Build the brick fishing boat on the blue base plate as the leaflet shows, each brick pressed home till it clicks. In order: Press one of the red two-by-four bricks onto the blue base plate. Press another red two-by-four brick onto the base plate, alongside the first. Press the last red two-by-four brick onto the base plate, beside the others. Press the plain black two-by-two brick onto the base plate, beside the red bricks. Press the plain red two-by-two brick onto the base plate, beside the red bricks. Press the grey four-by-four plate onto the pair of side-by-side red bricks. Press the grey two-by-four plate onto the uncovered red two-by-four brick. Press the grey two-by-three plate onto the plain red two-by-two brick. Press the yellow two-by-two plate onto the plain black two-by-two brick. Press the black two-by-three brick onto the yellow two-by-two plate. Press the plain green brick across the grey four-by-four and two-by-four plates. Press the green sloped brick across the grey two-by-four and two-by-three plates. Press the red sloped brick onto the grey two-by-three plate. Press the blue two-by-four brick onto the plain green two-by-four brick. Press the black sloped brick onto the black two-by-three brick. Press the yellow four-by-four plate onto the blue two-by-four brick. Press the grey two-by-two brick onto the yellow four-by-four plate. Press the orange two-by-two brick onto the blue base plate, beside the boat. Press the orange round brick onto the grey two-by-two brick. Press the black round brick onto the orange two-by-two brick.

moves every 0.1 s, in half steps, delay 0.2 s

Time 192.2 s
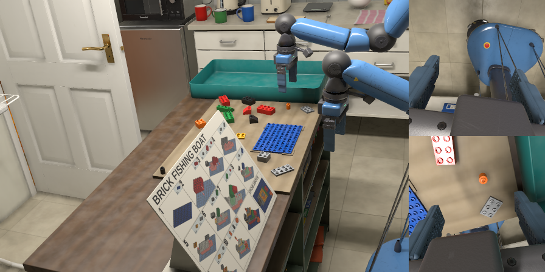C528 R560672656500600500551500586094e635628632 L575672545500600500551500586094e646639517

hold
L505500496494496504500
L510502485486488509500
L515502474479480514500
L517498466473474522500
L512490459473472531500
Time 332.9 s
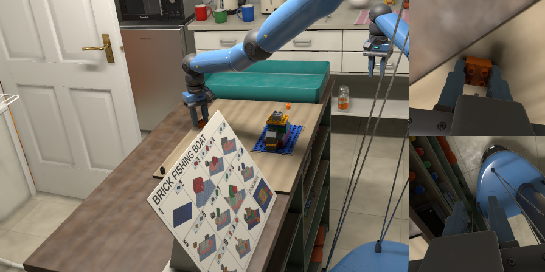C528 R645675664500600500584500446030e669639591 L476694642500600500592500539031e530608590

L500496500
L502480501
L507462499500498500500
L527456491500494500500
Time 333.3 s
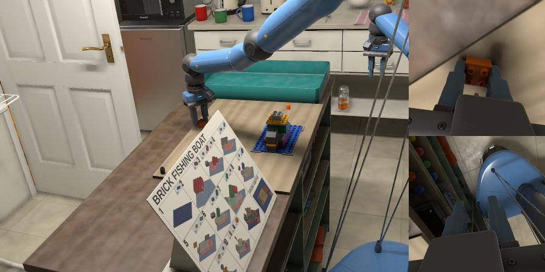C528 R644675664500600500584500446030e669639591 L476693642500600500592500540031e531609590

L549458483500490500500
L571464476500484500500
L594472470500478500500
L608482465498474499500
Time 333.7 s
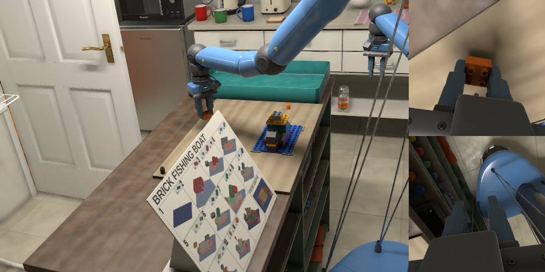C528 R644675664500600500584500446030e669639591 L485684639500600500588500547031e542622582

L613486464498470499500
L615488465498468499500
L615488465499468497500
L613488464501468498500
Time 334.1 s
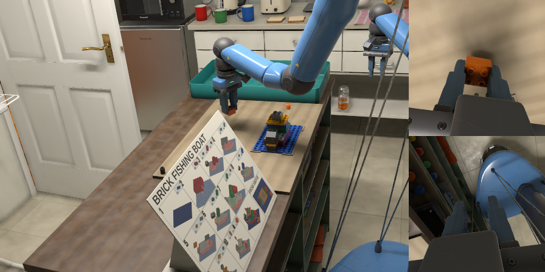C528 R645675664500600500584500446030e669639591 L510680632499600500576501565031e559634570

L613488464501468498500
L615488465499468497500
L615490465500470500500
L609496466500472500500
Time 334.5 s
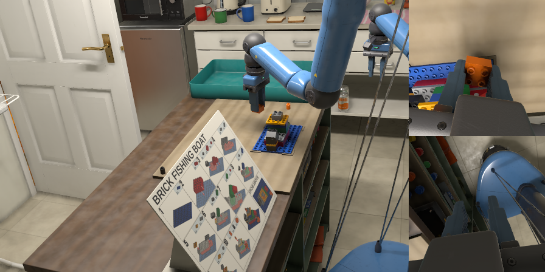C528 R644675663500600500584500446030e669639591 L535677624500600500558500581031e572640557

L602506467499476497500
L583528473499480497500
L557552482499484497500
L531562489499490497500
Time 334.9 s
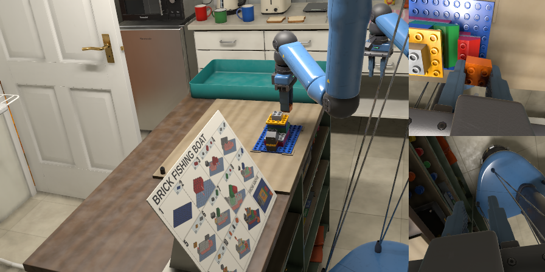C528 R645675663500600500584500446030e669639591 L556679617499600500542500591031e580642544

L511556497500496500500
L502538501
L502518501
hold
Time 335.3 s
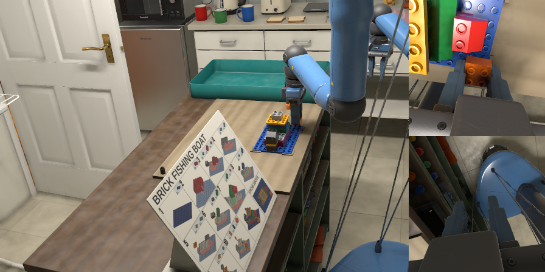C528 R644675664500600500584500446030e669639591 L560690616500600500538500592031e581642540

hold
hold
L498502499501498498500
L500506500
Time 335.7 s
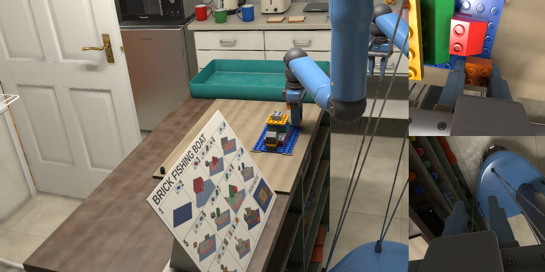C528 R645675663500600500584500446030e669639591 L561691616500600500538500592031e581642540

L501506498500498500500
L501506498
L500508500
L500512500
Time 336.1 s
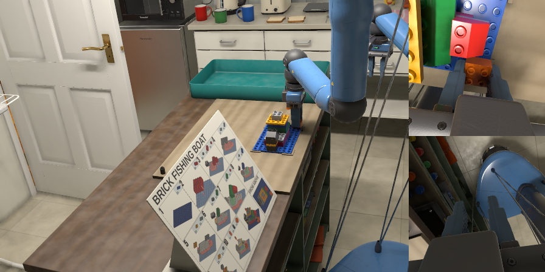C528 R644675664500600500584500446030e669639591 L560692616500600500537500593031e581642539

L500518500
L500524500
hold
hold
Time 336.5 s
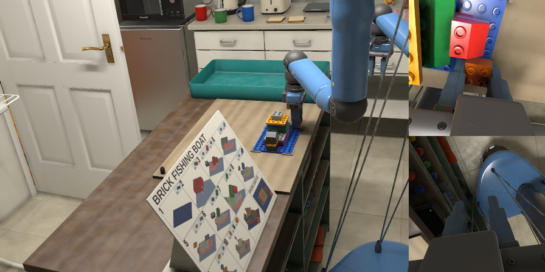C528 R645675663500600500584500446030e669639591 L561693616500600501537499593031e581642539

L500508500
L500502500
L500500500
hold
hold
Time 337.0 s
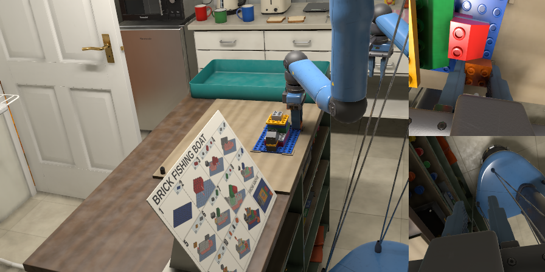C528 R645675663500600500584500446030e669639591 L561693616500600500537500593031e581642539

L500500500500500500510
L500500500500500500509
hold
hold
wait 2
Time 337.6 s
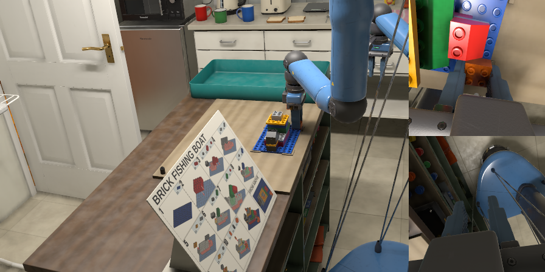C528 R645675664500600500584500446030e669639591 L561693616500600500537500593040e581642539

R496500498 L500496500
R479502498 L499482502504500502500
R454502499500498500500 L499460502508500502500
R423504496500496500500 L499434502508500502500
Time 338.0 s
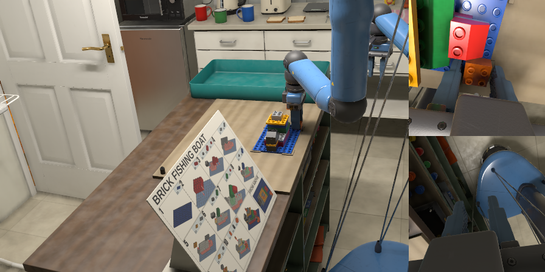C528 R642675663500600500584500446030e670639592 L560692616500600501537499593040e582642539

R399506495500494500500 L495414502508500502500
R385508497499492502500 L479414494508500502500
R378508496499492502500 L458426485507500504490
R377506495499492502500 L432450474504500505500
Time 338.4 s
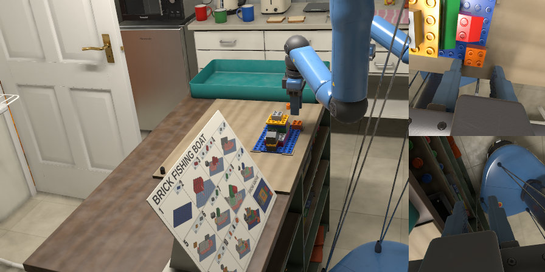C528 R622676662501600500586499450030e670641603 L559675616498600508537493593040e582642538

R378506493499490502500 L408474464502500505500
R378506493499490502500 L392494456499500506500
R377506495501492503500 L386508450495500504500
R378508496501492503500 L382512449494500504500
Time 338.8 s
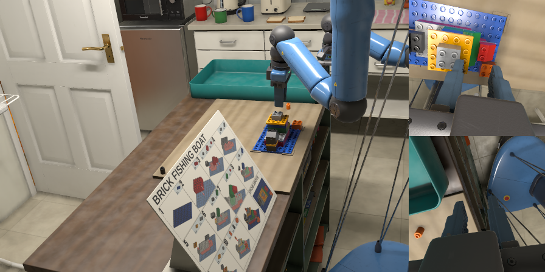C528 R595678661501600500590499456030e657641616 L540667608495599510537492592030e582642540

R380512497499492502500 L381512448493500501500
R387522496500492500500 L382514449493500501500
R403532495500494500500 L382512449492500498500
R440540498499496502500 L383512447492500498500
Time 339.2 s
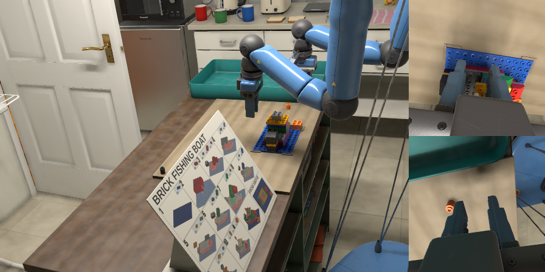C528 R569681659501600500592499461030e639638624 L514670597495600506537496593030e575641546

R475542501 L383512447493500496500
R495526502 L385512448494500495500
L384510450496500495500
R502500501 L382510449496500498500
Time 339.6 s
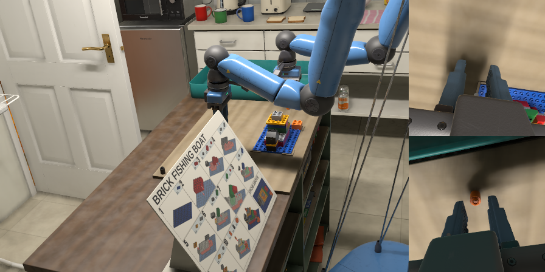C528 R561689659501600499593499463030e633636626 L489673585499600502538499593030e559638552

L382512450
L382514450
L385520452
L402534459
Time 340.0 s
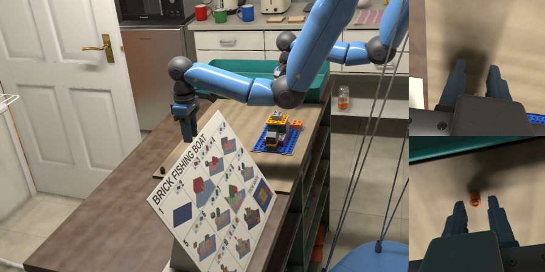C528 R561689659500600500593500463030e633636626 L463675574500600500537500593030e539631553

L424548468
L455554482
L484552492
L500532500
